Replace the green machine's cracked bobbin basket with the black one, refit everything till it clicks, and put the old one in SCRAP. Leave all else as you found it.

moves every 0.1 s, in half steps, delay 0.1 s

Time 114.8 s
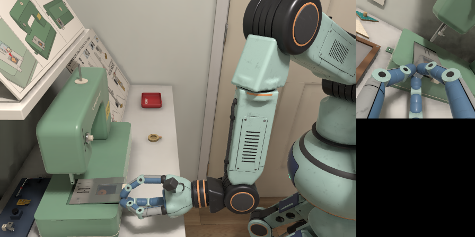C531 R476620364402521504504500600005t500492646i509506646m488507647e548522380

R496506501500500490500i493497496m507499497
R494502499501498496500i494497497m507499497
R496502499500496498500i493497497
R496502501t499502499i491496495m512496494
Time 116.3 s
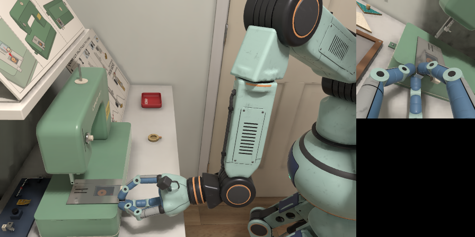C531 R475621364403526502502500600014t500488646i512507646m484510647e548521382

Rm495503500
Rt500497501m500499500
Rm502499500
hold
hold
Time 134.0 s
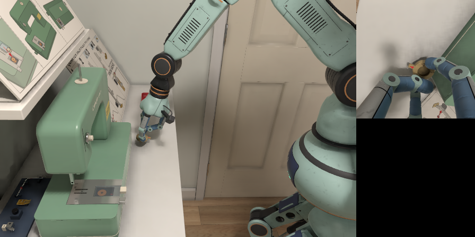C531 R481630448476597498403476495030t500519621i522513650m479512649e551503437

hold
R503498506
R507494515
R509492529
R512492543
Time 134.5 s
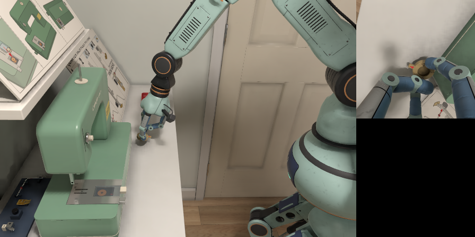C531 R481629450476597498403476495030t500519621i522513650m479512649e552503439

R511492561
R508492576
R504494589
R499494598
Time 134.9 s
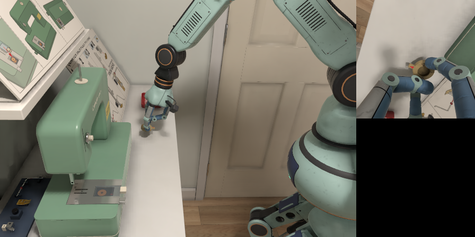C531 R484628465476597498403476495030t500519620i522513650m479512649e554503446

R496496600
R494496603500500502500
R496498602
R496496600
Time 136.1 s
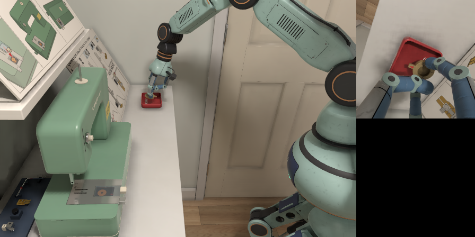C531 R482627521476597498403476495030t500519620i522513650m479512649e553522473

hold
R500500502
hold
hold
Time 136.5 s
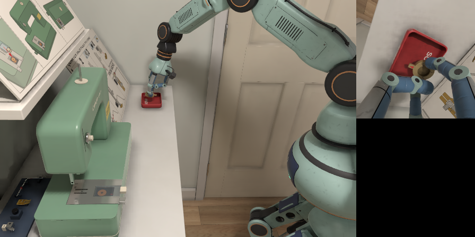C531 R482627523476597498403476494030t500519621i522513650m479512649e553523474

R500504500
R500510500
R502518500
R502524500
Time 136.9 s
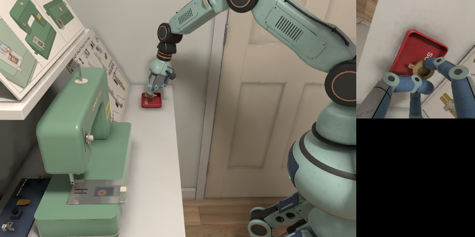C531 R482629523476597498403476494030t500519620i522513650m479512649e553524474

R502524502
R500522502
R500516502
R500512500
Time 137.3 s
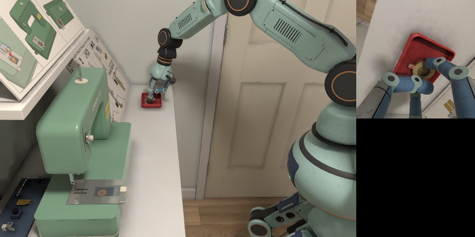C531 R482634523476597498403476495030t500519621i522513650m479512649e552527475

R500508500
hold
hold
R500504500t500500501i505503500m495503500
Rt500500502m496502500
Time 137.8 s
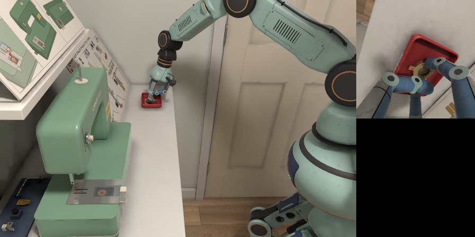C531 R482635523476597498403476495030t500519620i522513650m479512649e552527475

hold
Rt500501498i504502500m495502499
Rt500500498i501500500m497502500
Ri500500499m498501499
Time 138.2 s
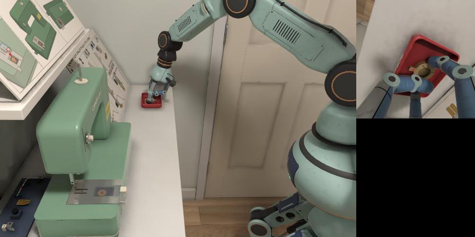C531 R482635523476597498403476495038t500520621i527516650m474514649e551528475

Rt500500499i501501499m499501499
Rt500499499i502501499
Rt500499500i502501499m500501499
Rt500499500i501500499
Rt500500499i500500499
Ri499499499
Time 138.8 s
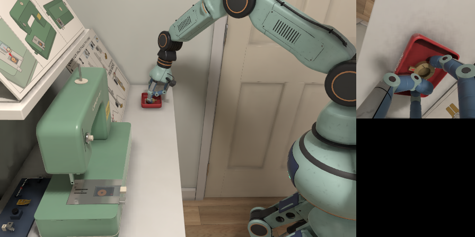C531 R482635523476597498403476495039t500519619i528516647m473516647e551527475

Rt500489512i491495499m508495500
R500494500t500455527i502501499m497501499
R500488500t500445525i510506499m489506499
R502478498504500499500t500453514
R505472495508502501500t500473503
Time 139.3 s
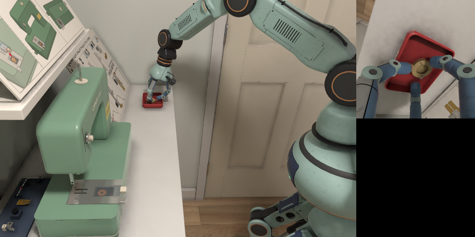C531 R483632523476597499403476494057t500468646i533519647m467519647e552525474

R507464495516504501500t500488500
R511458492527504503500t500496499
R514458487536502510500t500498500
R518462487539502515500t500500501
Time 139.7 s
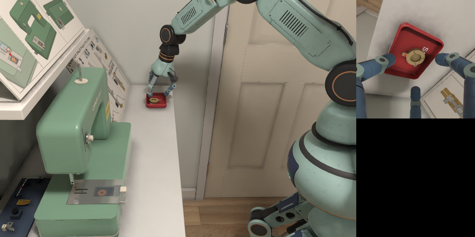C531 R485624522472594519404473492070t500457646i537521646m463521646e556512466

R518466487534498520500
R519470491527496524500
R519470491521494529500
R518468487515492536500
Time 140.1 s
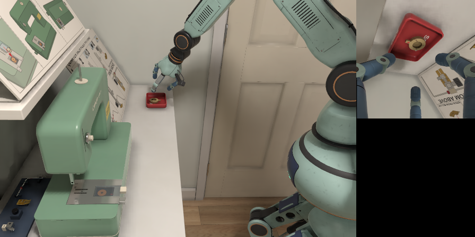C531 R488616520455581537411459482070t500457647i537521646m463521646e562501459

R518468489509490539500
R517472491501490536500
R513476494497492531500
R509484496496494523500
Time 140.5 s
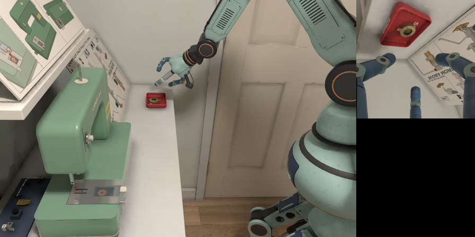C531 R491609517433565535426437475070t500457647i537521646m463521646e568497460

R506492497497494515500
hold
hold
hold
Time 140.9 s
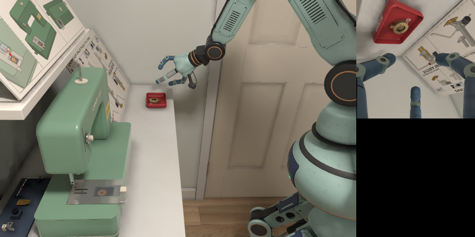C531 R492608516428561533431432474070t500457647i537521646m463521646e569497461

R500498502
hold
R500500500
hold
hold
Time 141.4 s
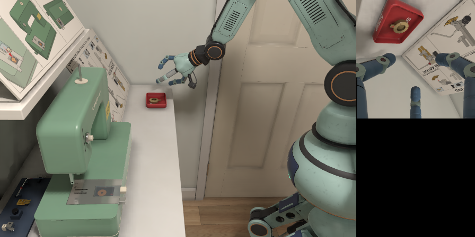C531 R492608517428561533431432474070t500457647i537521646m463521646e569497461

hold
hold
hold
hold
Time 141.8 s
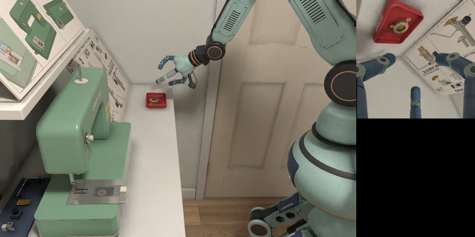C531 R492608517428561533431432474070t500457647i537521646m463521646e569497461

hold
hold
hold
hold
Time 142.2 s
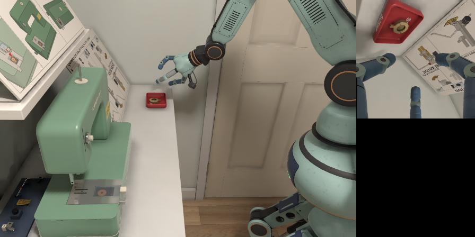C531 R492608517428561533431432474070t500457647i537521646m463521646e569497461

done
